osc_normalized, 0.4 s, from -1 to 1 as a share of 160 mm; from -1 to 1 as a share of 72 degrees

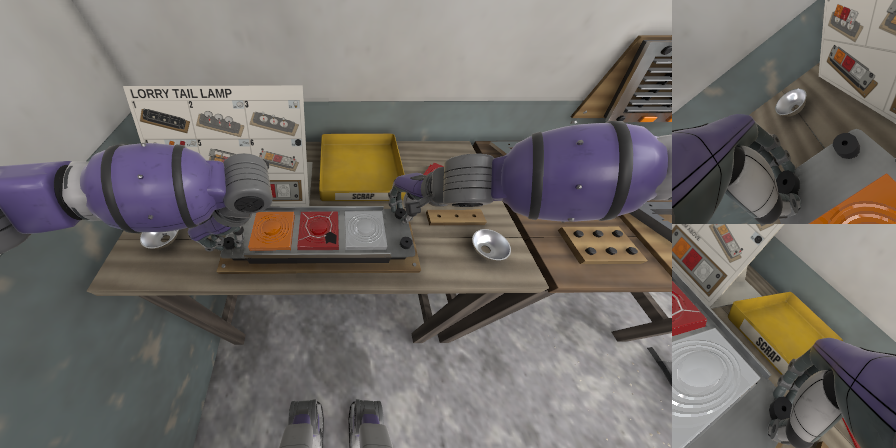R 471 -155 60, 0 0 -100, 96 29 0, 22, tips 14 26 124, 24 62 125, 6 64 125, -10 43 56. L 386 237 59, 0 0 -100, -2 -100 0, 22, tips 15 -27 124, 24 -64 125, 6 -64 125, -10 -43 56. Base. Head 0 54. Camera 112 -1 512, 58 0 -81, 0 -100 0

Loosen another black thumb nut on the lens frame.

[0.004, 0.004, -0.002, 0.002, -0.002, -0.447, 0.34, 0.000, -0.031, 0.002, -0.001, 0.039, 0.000, 0.000, 0.036, 0.002, 0.000, -0.007, 0.032, 0.005, 0.002, 0.002, 0.001, 0.000, -0.443, 0.32, 0.000, 0.035, 0.002, 0.000, -0.036, 0.001, 0.000, -0.041, 0.001, 0.000, 0.007, 0.032, 0.000, 0.000, 0.000, 0.000, 0.000]
